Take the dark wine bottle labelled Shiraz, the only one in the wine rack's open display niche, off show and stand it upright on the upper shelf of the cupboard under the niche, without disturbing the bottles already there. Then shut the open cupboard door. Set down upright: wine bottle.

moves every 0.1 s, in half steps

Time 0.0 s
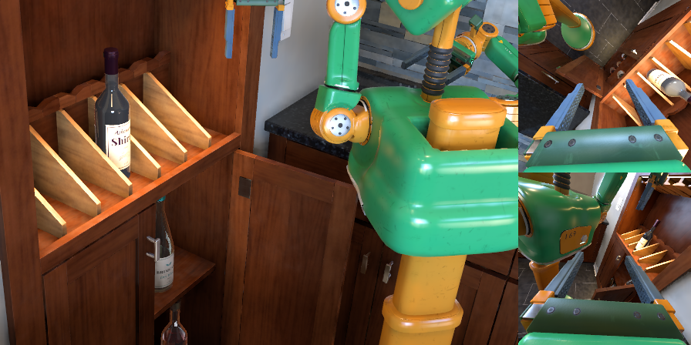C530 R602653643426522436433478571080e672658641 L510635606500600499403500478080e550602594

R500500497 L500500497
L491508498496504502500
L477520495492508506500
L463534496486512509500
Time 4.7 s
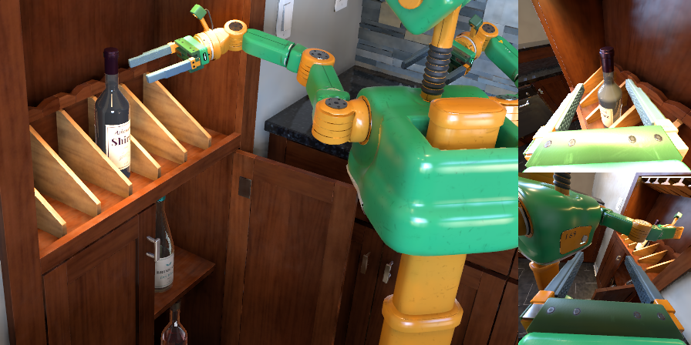C530 R602653643426522436433478571080e672658640 L451655625418521448446500584080e544649631

Re496504502 L501498496e487546499
Le483544498
Re499498501 L500498497500500503500e480542495
Le473546491
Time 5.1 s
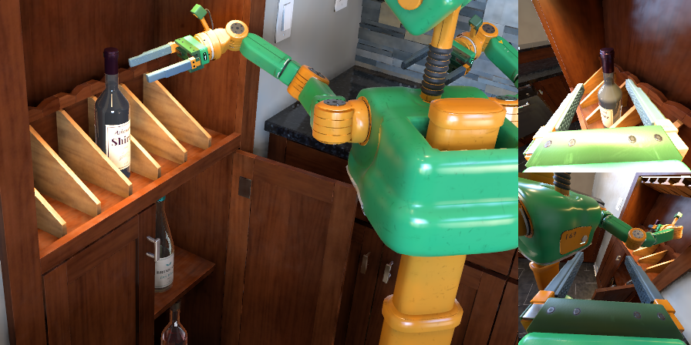C530 R602653643426522436433478571080e672658640 L451655625418521448446500584080e541659631

L500498497e467540489
L500498497e465536485
Le462532482
L500498497e468522485
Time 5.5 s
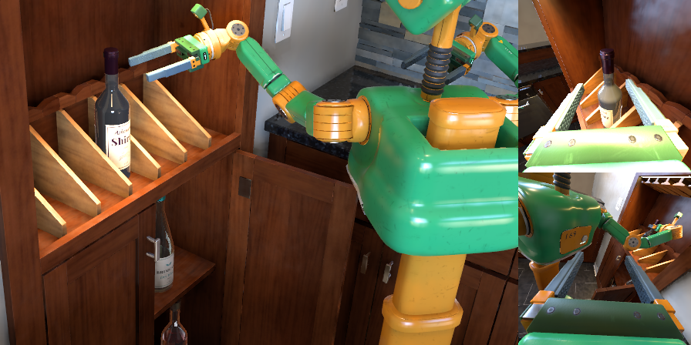C530 R602653643426522436433478571080e672658640 L451655625418521447446500584080e534668627

Le483508492
hold
hold
hold
Le491504495
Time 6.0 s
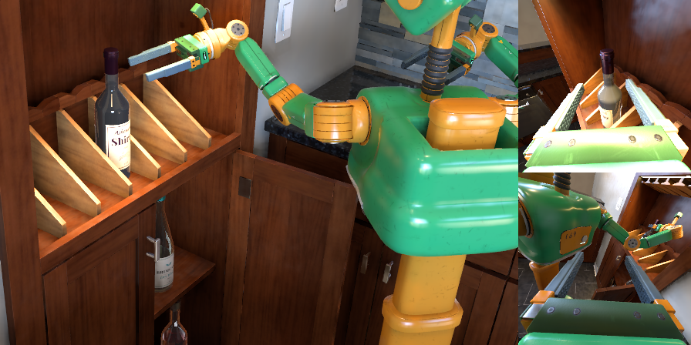C530 R602653643426522436433478571080e672658640 L451655625418521447446500584080e532669626

Le481510488
Le475510486
L501500499e477506487
L501500499e487500494
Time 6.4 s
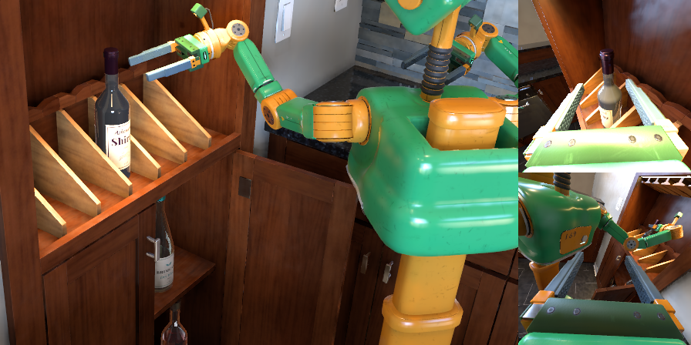C530 R602653643426522436433478571080e672658640 L451655625418521447446500584080e527671624

hold
hold
L484504488
L466512478500502500500
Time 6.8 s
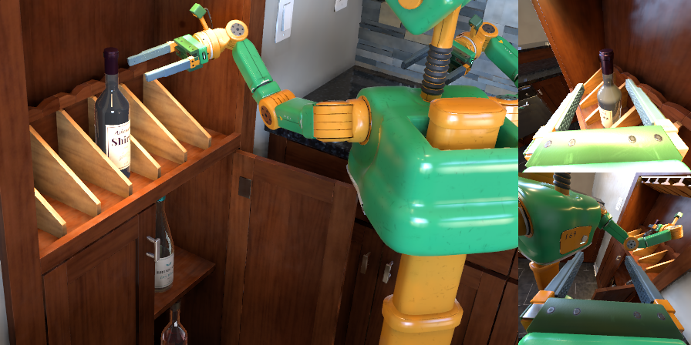C530 R602653643426522436433478571080e672658640 L451655625418521447446500584080e526671623

L455516472
L452514470
L455512470
L460510472500502503500
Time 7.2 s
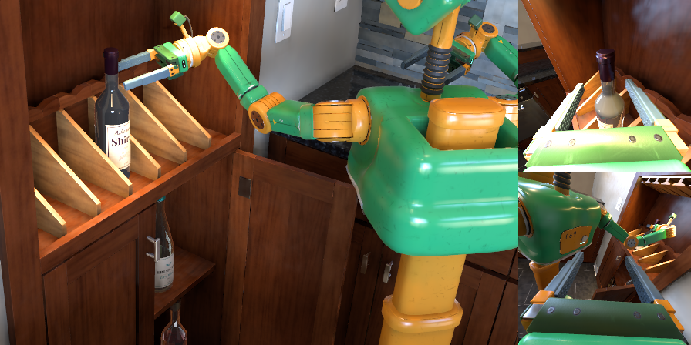C530 R602653643426522436433478571080e672658640 L439659618418522448447501585080e521672620

L468508476
L475506480
L487504488
hold
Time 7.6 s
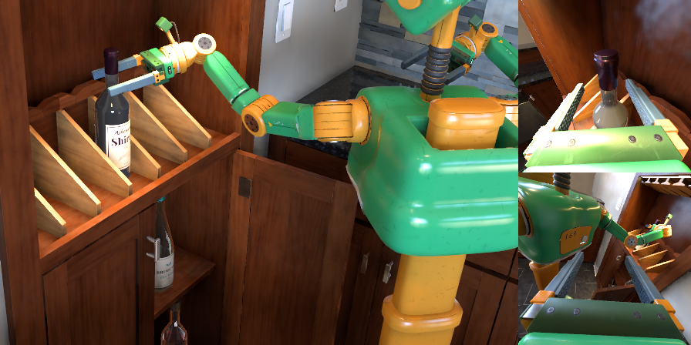C530 R602653643426522436433478571080e672658640 L433661614417521448447500585080e518673617

L501498499
hold
hold
hold
L503500497
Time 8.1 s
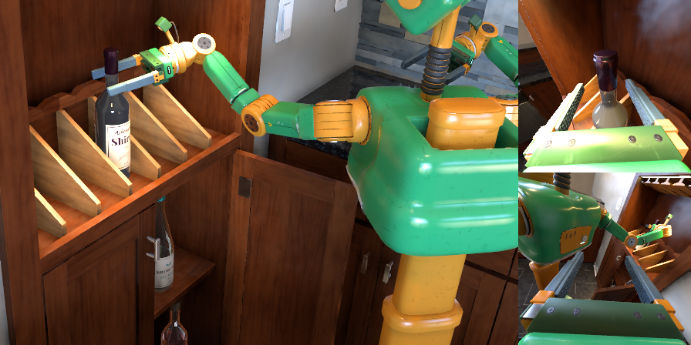C530 R602653643426522436433478571080e672658640 L433660614417521448447500585080e518672617

L503500497500500500460
L503500497500500500460
L503498497500500500460
L503498497500500500460
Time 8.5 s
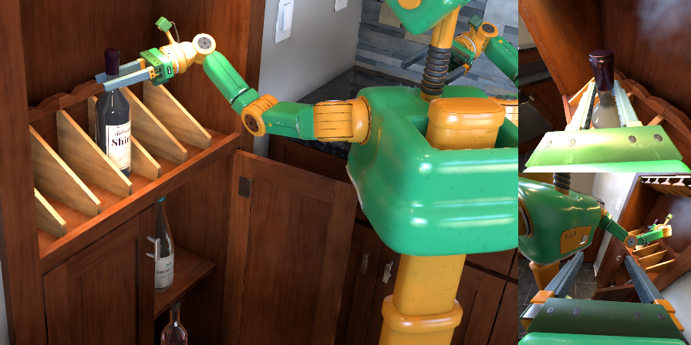C530 R602653643426522436433478571080e672658640 L433660614417521448447500585028e518672617

L503500497500500500467
hold
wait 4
L501492496
L501476496
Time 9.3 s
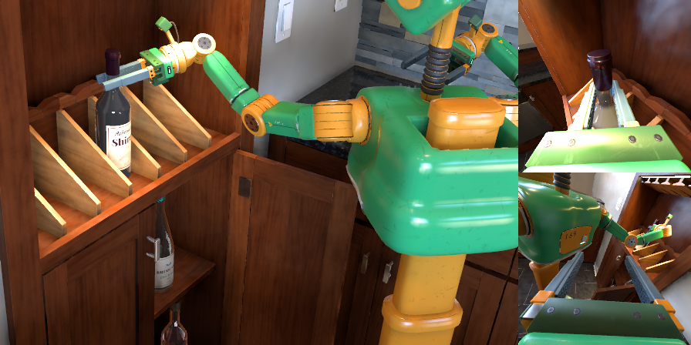C530 R602653643426522436433478571080e672658640 L433660615417521448447500585028e518672617

L504460496
L510452495
L514456496
L513472495
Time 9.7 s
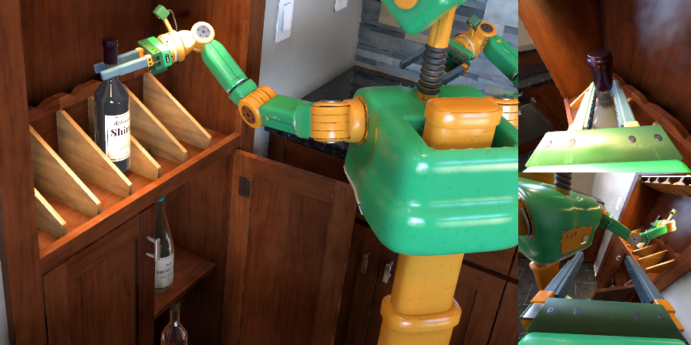C530 R601653643426522436433478571080e672658640 L432653614417522449447500585028e517667619

hold
hold
hold
hold
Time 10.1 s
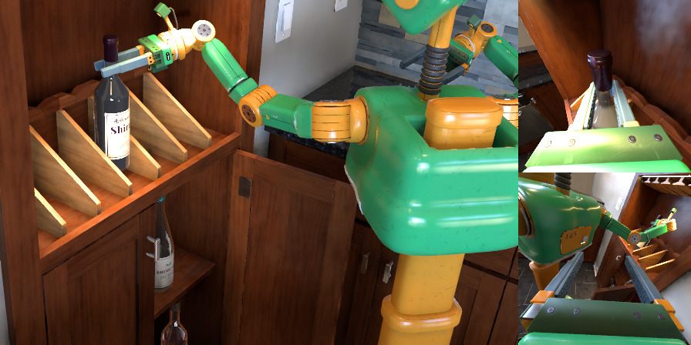C530 R601653643426522436433478571080e672658640 L432653614417521449447500585028e517667619

hold
L514490496
L514490496
L511490497
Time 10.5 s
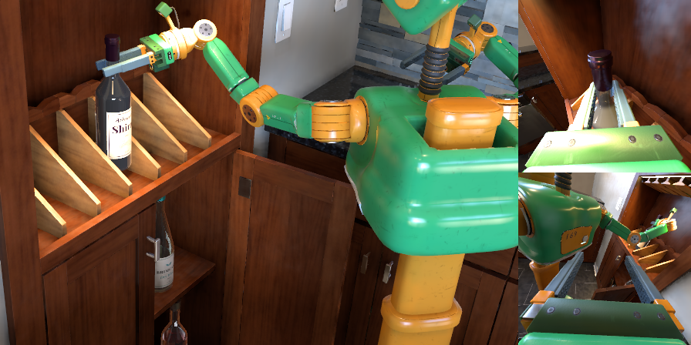C530 R602653643426522436433478571080e672658640 L433652615417521449448500585028e518667619

hold
hold
hold
L523486486
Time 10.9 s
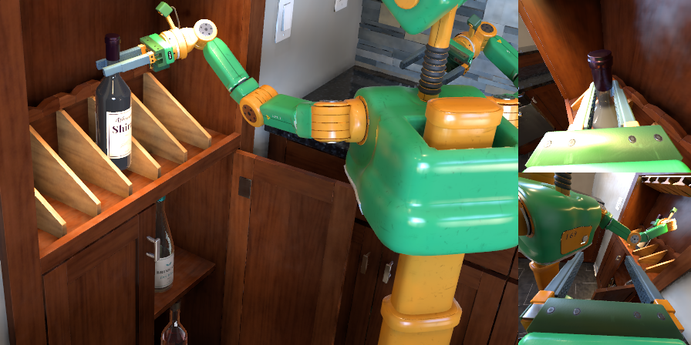C530 R601653643426522436433478571080e672658640 L433652614417521449448500585028e518667619

L541478475
L558472466500502503500e517532499
L569472457500502503500
L576478452
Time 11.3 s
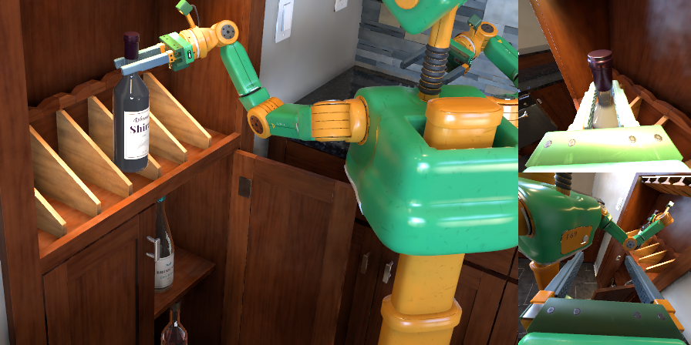C530 R602653643426522436433478571080e672658640 L443649608416521451450500586028e522674619

L580482451499500501500
L584478449499502501500
L585472448501502501500
L588460450501500501500
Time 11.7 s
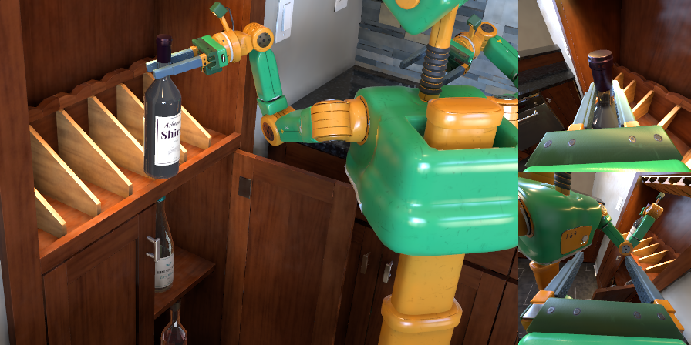C530 R601653643426522436433478570080e672658640 L460645598414521454453501588028e529679621

L590452457500502500500
L593456469
L598466481
L599484501e543498515
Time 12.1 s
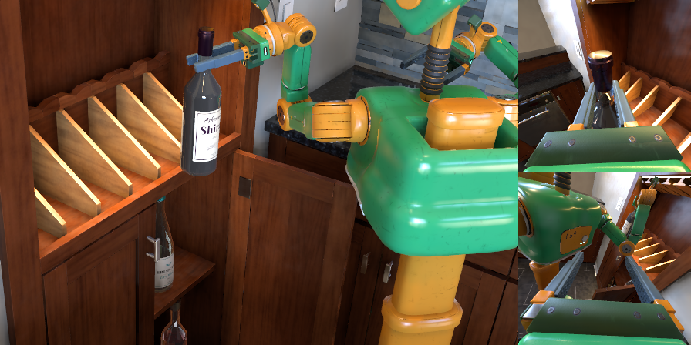C530 R602653643426522436433478570080e672658640 L483636592413522455454501589028e536673626

L596506519e545520503
L568538535501500501500e553554486
L536568541501502501500e551578465
L502584537500504500500
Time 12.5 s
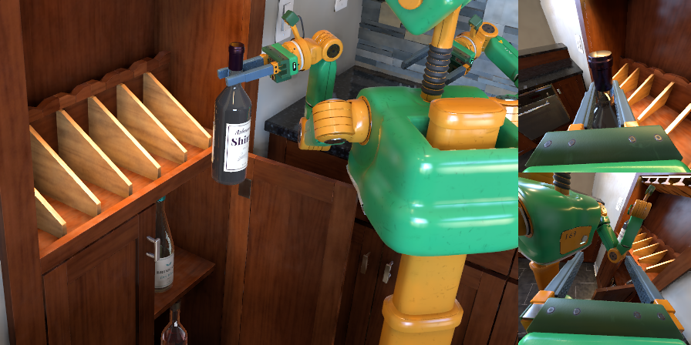C530 R602653643426522436433478571080e672658640 L496648599413520455454500589028e547684623

L476590532500506500500e518580435
L462592525500508500500e519570428
L459592522500512497500
L460592515500516497500
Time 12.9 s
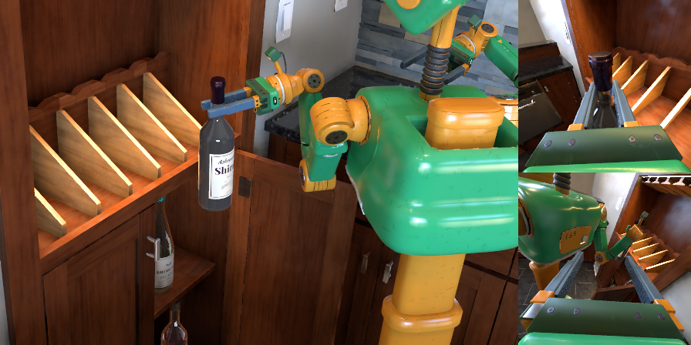C530 R602653643426522436433478571080e672658640 L488667604411520459458500591028e550700606

L464594507500518497500
L472596501500520497500
L480598498500520497500
L486602498500522497500
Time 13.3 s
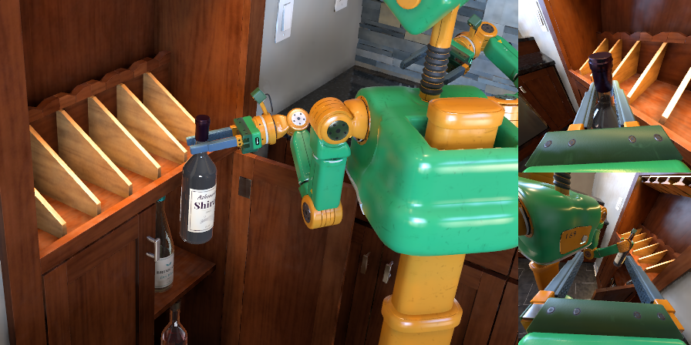C530 R602653643426522436433478571080e672658640 L480692605405519474473500596028e552708584

L492602500500524497500
L494602503500524497500
L496602504498524496500
L499596504498524496500e490488442
